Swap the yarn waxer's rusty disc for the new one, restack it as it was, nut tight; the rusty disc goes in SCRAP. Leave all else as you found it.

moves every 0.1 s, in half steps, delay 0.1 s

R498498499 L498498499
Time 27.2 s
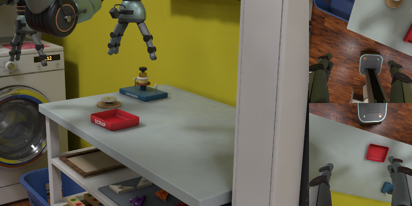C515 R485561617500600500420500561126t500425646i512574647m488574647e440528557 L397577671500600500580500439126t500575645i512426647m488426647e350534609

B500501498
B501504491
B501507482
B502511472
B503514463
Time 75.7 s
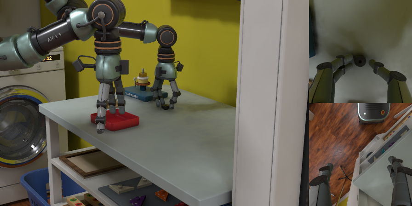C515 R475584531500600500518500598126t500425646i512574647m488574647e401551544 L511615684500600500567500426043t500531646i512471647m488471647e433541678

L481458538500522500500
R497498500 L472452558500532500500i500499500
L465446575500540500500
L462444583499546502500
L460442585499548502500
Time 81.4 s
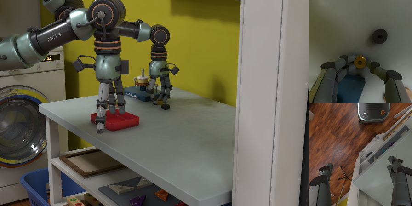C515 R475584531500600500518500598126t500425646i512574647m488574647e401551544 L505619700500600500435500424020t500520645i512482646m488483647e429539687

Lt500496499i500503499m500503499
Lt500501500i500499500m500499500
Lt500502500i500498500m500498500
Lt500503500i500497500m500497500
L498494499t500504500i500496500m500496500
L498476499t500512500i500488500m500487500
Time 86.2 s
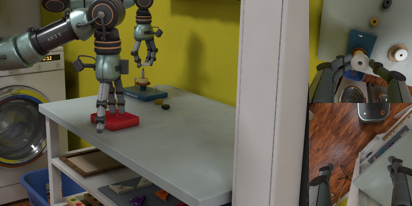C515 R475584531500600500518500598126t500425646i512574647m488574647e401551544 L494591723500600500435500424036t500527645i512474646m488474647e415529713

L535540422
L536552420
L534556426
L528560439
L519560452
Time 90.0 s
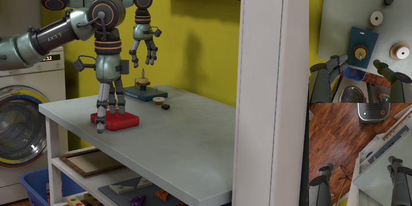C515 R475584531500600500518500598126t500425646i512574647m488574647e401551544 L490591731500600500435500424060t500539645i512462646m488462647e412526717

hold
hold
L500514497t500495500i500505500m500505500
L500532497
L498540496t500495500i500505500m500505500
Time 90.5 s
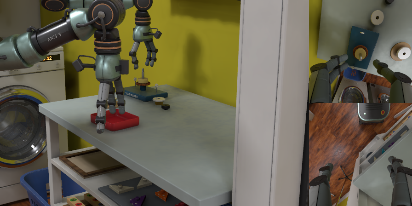C515 R475584531500600500518500598126t500425646i512574647m488574647e401551544 L490594730500600500435500424054t500536645i512465646m488465647e413527715

L497542498t500495500i500505500m500505500
L497540498t500495500i500505500m500505500
L498534499t500495500i500505500m500505500
L498524499t500495500i500505500m500506500
L497514498t500495500i500505500m500506500
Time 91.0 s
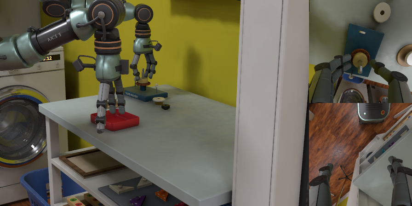C515 R475584531500600500518500598126t500425646i512574647m488574647e401551544 L490605730500600500435500424039t500528646i512472647m488473647e414531711

L497506498t500495500i500505500m500506500
Lt500495500i500505500m500506500
Lt500495500i500505500m500506500
Lt500500499i500505500m500501500
Lt500501500i500505500
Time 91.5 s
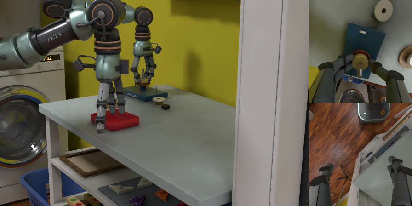C515 R475584531500600500518500598126t500425646i512574647m488574647e401551544 L490606730500600500435500424031t500525646i512478647m488477648e415532710

Lt500495498i500502499m500505498
Lt500488497i500504498m500509497
Lt500487496i500505498m500510497
L497492498t500488497i500506498
L498472499i500507498
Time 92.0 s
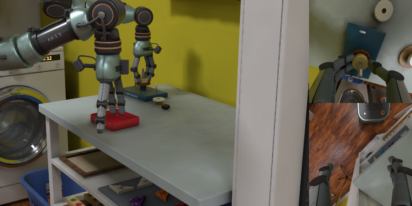C515 R475584531500600500518500598126t500425646i512574647m488574647e401551544 L490605730500600500435500424028t500523645i512479646m488478647e414532711

L498448499m500510497
L497430498
L495428497t500488496m500511497
L496442492
L495464482500498500500i500508498
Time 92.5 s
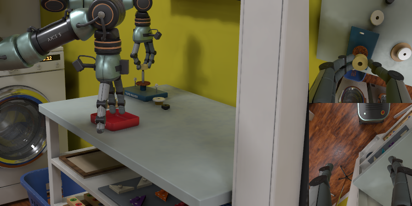C515 R475584531500600500518500598126t500425646i512574647m488574647e401551544 L490590729500600501436500424028t500523645i512479646m488478647e411526717

L495486462500494500500
L491504443500492500500t500487496m500512497
L488526426499492502500
L488542419497490500500
L489550414498488499500
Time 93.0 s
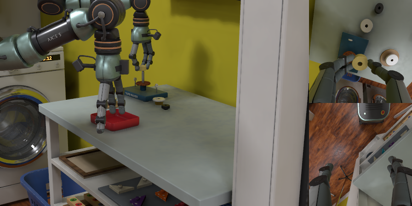C515 R475584531500600500518500598126t500425646i512574647m488574647e401551544 L488596712500600500442500418028t500523645i512479646m488477647e409532713

L488554416500488500500t500486495i500509497m500513496
L488554416500488500500
L490554417500490500500
L490550427501492498500i500510497
L491548440501492498500
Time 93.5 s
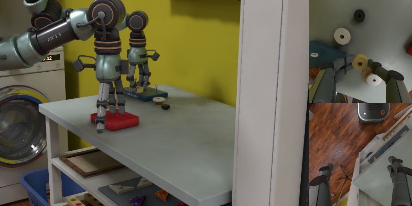C515 R475584531500600500518500598126t500425646i512574647m488574647e401551544 L486609692500600500450500414028t500523645i512479646m488478647e407546697

L495542465
L498534486
L497526498
L497518500
L497508500
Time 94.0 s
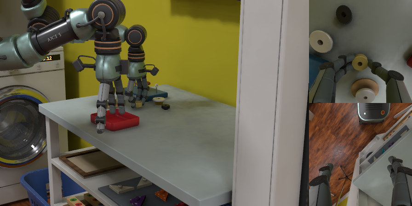C515 R475584531500600500518500598126t500425646i512574647m488574647e401551544 L486619688500600500451500413028t500523645i512479646m488478647e407549691

L498500499
hold
hold
L498498499500498500500t500493498i500505499m500507498
Lt500499500i500501500m500501500
Lt500502500i500498500m500498500
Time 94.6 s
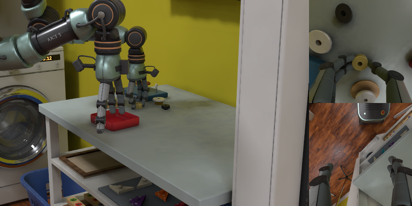C515 R475584531500600500518500598126t500425646i512574647m488574647e401551544 L486619688500600500452500412030t500524646i512478647m488477647e407549691

Lt500502500i500497500m500497500
Lt500503500i500496500m500496500
L497494500t500508500i500492500m500492500
L497476500t500515500i500484500m500485500
L498458506t500520500i500479500m500480499
L500450522
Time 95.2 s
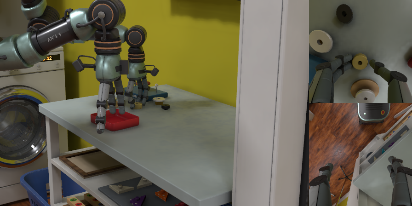C515 R475584531500600500518500598126t500425646i512574647m488574647e401551544 L486615688500600500452500412059t500539646i512463647m488462647e406548693

L503448538
L506442558
L507432573i500498500
L507426578t500501500
L506430575
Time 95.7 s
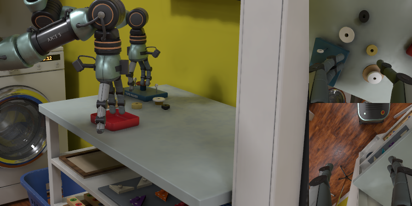C515 R475584531500600500518500598126t500425646i512574647m488574647e401551544 L488600703500600500452500412077t500548646i512453647m488453646e408537708

L505440567
L504454561
L505474562
L505492569
L504502564
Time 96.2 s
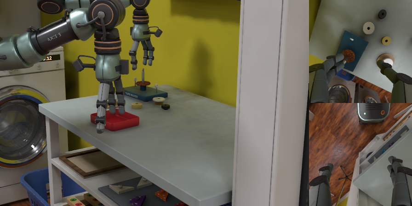C515 R475584531500600500518500598126t500425646i512574647m488574647e401551544 L490589721500600500452500412078t500548646i512453647m488453646e410527717

L502504553
L501502530
L500500507
L497500498
L497500498
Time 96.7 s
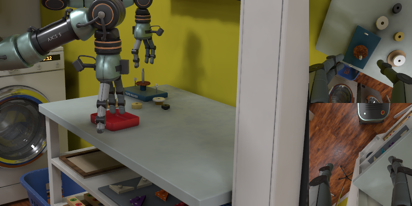C515 R475584531500600500518500598126t500425646i512574647m488574647e401551544 L491590731500600500452500412078t500548646i512453647m488453646e412525717

hold
hold
hold
L497518498t500495500i500505500m500506500
L495540497
L496552495
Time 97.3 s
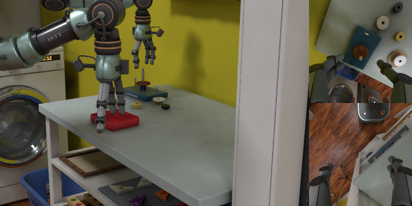C515 R475584531500600500518500598126t500425646i512574647m488574647e401551544 L490594731500600500452500412074t500546646i512455647m488455646e412528715

L497552498t500496500i500505500m500505500
L497550498t500496500i500505500m500505500
L497544498t500496500i500505500m500505500
L498530499t500495500i500505500m500505500
L498518499t500495500i500505500m500505500
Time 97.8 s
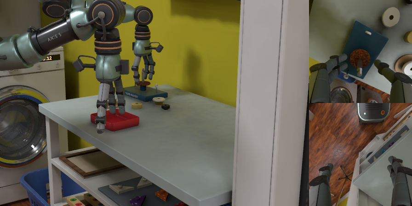C515 R475584531500600500518500598126t500425646i512574647m488574647e401551544 L490608730500600500452500412061t500540646i512462647m488462646e415532709

L498506499t500495500i500505500m500505500
Lt500495500i500505500m500505500
Lt500495500i500505500m500505500
Lt500495500i500505500m500500501
Lt500498500i500502500m500502500
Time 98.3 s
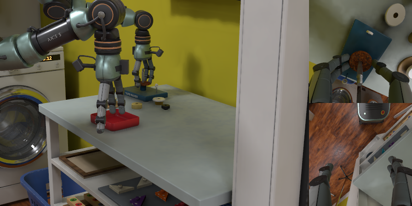C515 R475584531500600500518500598126t500425646i512574647m488574647e401551544 L490609730500600500452500412049t500533646i512468647m488467647e415533709

Lt500492498i500506499m500506499
Lt500487497i500510498m500511498
Lt500485496i500512497m500512497
L497494498t500485496i500513497m500513497
L497480498
L497462498
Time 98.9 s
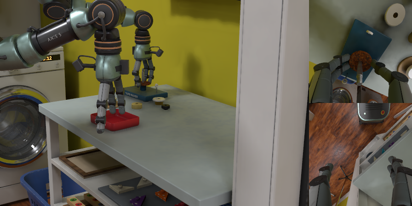C515 R475584531500600500518500598126t500425646i512574647m488574647e401551544 L490608730500600500452500412046t500532645i512468647m488468647e415532710

L497446498
L497438498
L497436498
L498436496
L495450489499498502500
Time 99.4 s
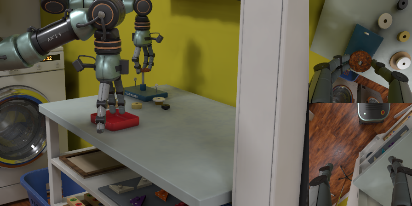C515 R475584531500600500518500598126t500425646i512574647m488574647e401551544 L490593730500600500452500412046t500532645i512468647m488468647e412527716

L492464477499494502500
L486482451500486500500
L478494426500480500500
L472508407500474500500
L470516396500470500500
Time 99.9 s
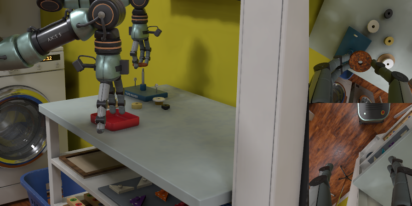C515 R475584531500600500518500598126t500425646i512574647m488574647e401551544 L486591713500600501468500405046t500532645i512468647m488468647e407528717

L470522393498468499500
L471524392498468499500
L471522395500470500500
L471520395499470502500
L471522392499468502500
